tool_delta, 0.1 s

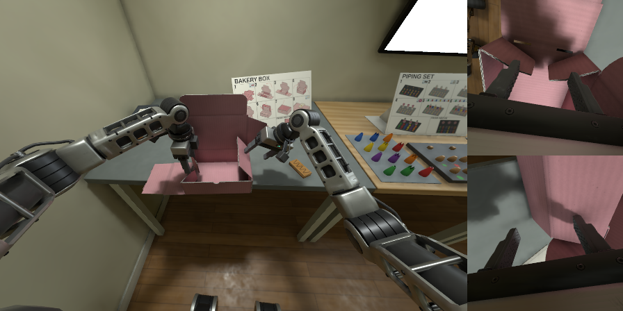R 87 399 421, -50 83 26, -87 -48 -13, 79. L -162 421 397, 0 100 2, 2 -2 100, 71. Base. Camera 1298, 0 70 72, 100 0 0

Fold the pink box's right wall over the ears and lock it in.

R507517521500500500497 L501499511499500501501
